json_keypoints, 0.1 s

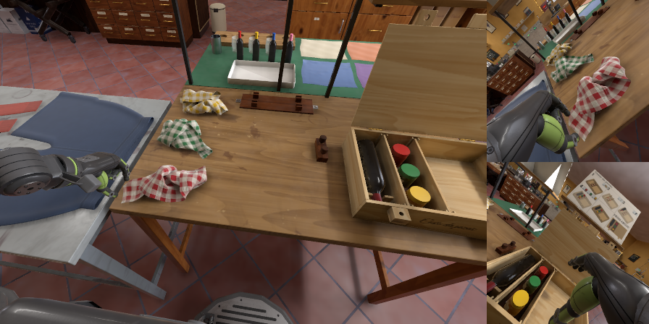R 403 -442 228, 41 4 -91, 90 11 41, 96, tips 15 -12 123, 21 106 124, 4 106 125, -13 107 122, -28 104 102. L 362 380 57, 2 0 -100, -99 11 -2, 22, tips 15 -21 125, 15 -72 125, 6 -43 74, -10 -40 66, -21 -39 59. Base. Head 8 50. Camera 96 11 529, 64 9 -77, 14 -99 0
{"right": {"points": [353.7, -447.2, 336.9, 350.7, -448.6, 203.7, 455.6, -436.0, 251.7], "thumb": [15.0, -12.1, 123.1], "index": [21.1, 105.7, 124.2], "middle": [4.0, 106.4, 125.3], "ring": [-12.5, 106.7, 121.6], "little": [-28.1, 104.4, 102.2]}, "left": {"points": [359.3, 379.7, 176.7, 341.3, 382.4, 56.2, 382.9, 377.9, 57.2], "thumb": [14.9, -20.9, 124.6], "index": [15.2, -72.3, 125.4], "middle": [6.0, -43.3, 74.2], "ring": [-9.5, -40.3, 65.8], "little": [-21.4, -38.8, 59.4]}, "base": [0.0, 0.0, 0.000], "head": [0.141, 0.873]}

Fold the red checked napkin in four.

{"right": {"points": [353.5, -447.2, 337.0, 350.5, -448.7, 203.7, 455.3, -436.1, 251.7], "thumb": [14.9, -12.0, 123.1], "index": [21.1, 105.6, 124.3], "ring": [-12.6, 106.7, 121.6]}, "left": {"points": [360.7, 379.8, 175.4, 343.2, 382.6, 54.9, 384.0, 378.1, 55.9], "thumb": [14.8, -20.5, 124.6], "index": [15.1, -72.1, 125.4], "middle": [6.0, -43.5, 74.3], "ring": [-9.5, -40.3, 65.9], "little": [-21.3, -38.8, 59.4]}, "head": [0.142, 0.873]}
